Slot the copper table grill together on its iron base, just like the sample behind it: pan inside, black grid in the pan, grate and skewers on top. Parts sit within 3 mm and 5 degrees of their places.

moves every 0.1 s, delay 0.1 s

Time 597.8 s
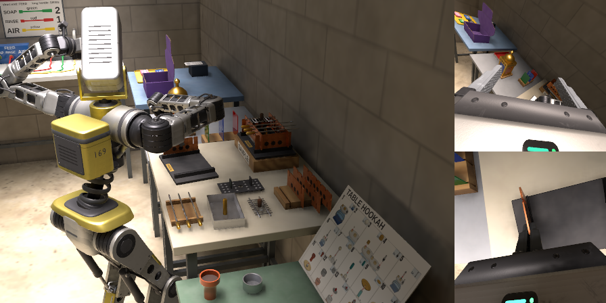C524 R451697718540590515536499407003e485639665 L379598720563523574577471444110e290628702

hold
R500502500500500500523
hold
hold
hold
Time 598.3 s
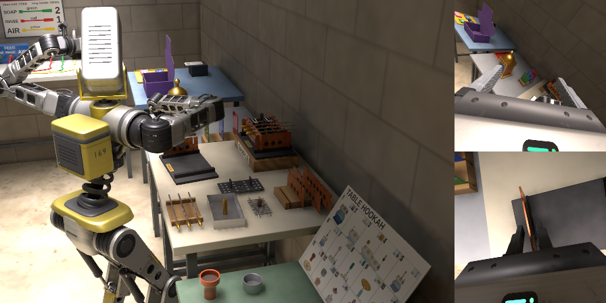C524 R452698718540590515536499407026e485640665 L378598720563523574577471444110e290628702

R500498500
R500496500
R500488500
R500476499
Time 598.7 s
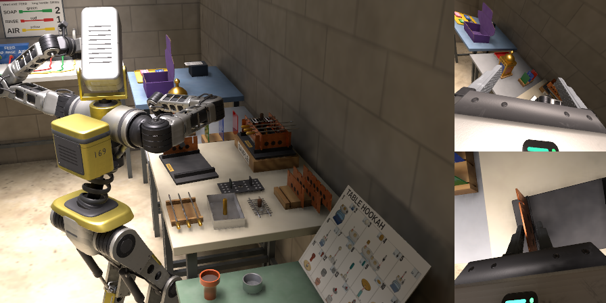C524 R451697718540590515536499407026e485639665 L378598720563523574577471444110e290628702

R503467497500499500500
R509464492500497500500e510470490
R518471484500493500500e521469480
R528484476500488500500e533481469
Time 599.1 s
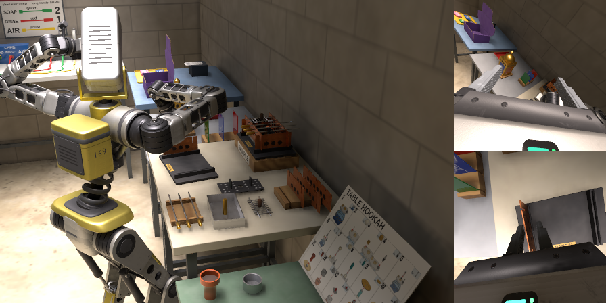C524 R453685717540590516538500408026e487631663 L378598720563523574577471444110e290628702

R535495469500485500500
R538499466500484500500
R539500465500484500500
R539500465499484500500
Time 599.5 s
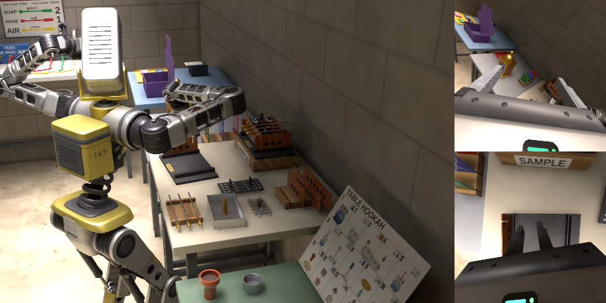C524 R469680703535590526559500419026e504626646 L379598720563523574577471444110e290628701

R539501465499483500500
R539501465500483500500
R539500465500484500500
R539500465500484500500
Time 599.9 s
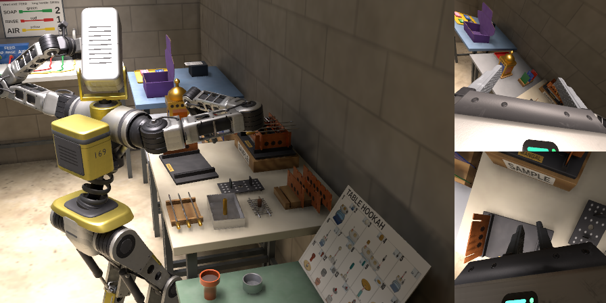C524 R486681688527590533577500436026e517629618 L379598720563523574577471444110e290628701

R539500465500483500500
R539500464500483500500
R539500464500483500500
R539501464500483499500
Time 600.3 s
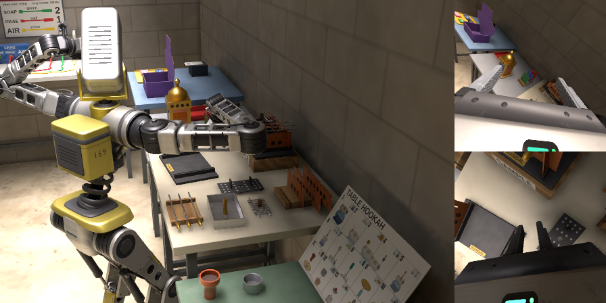C524 R503681672518590539590501457026e518635586 L379598720563523574577471444110e290628701

R539500465500483499500
R539500465500484500500
R539500464500483500500
R539500464500483499500
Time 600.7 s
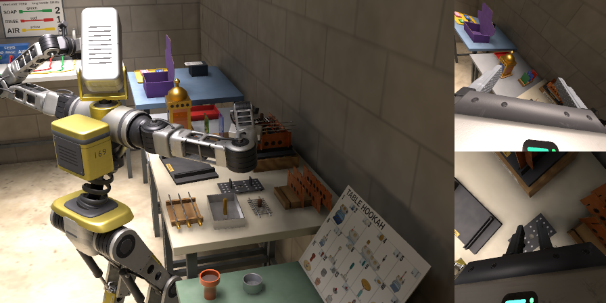C524 R517681659509590542597501477026e509638564 L378598720563523574577471444110e290628701

R539500464500483499500
R538501464500483499500
R538501464500483499500
R537501465500483500500
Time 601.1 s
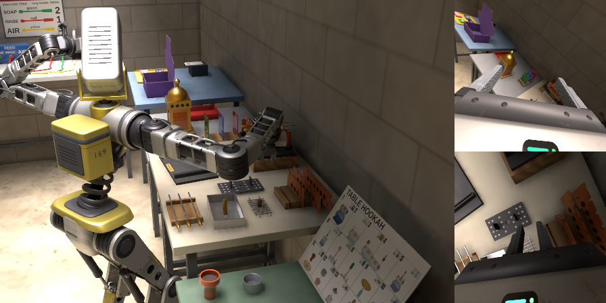C524 R536681641497590544600501505026e503640555 L378598720563523574577471444110e290628701

R531504470500486500500
R522508479499490499500
R513509488499494499500
R506509495
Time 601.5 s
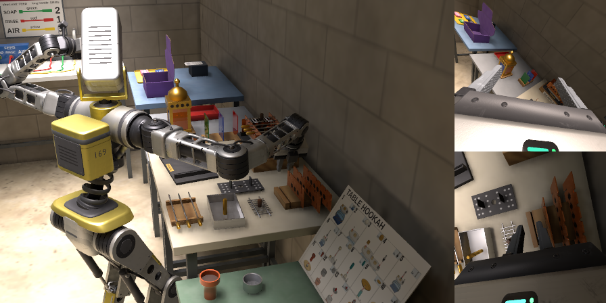C524 R548683630489590542597501523026e503639555 L378598720563523574577471444110e290628701

R502507499
R500504500
hold
hold
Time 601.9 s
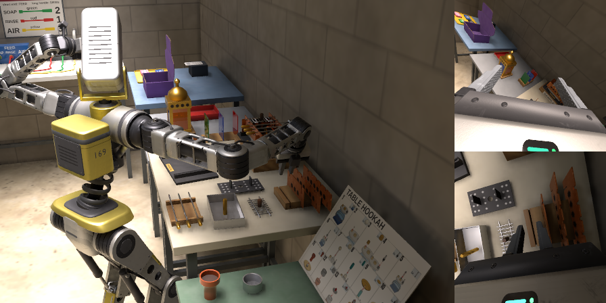C524 R548685629489590542597501524026e503640555 L378598720563523574577471444110e290628701

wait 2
R504501501
R509503503500499500500
R517506505
R523509507
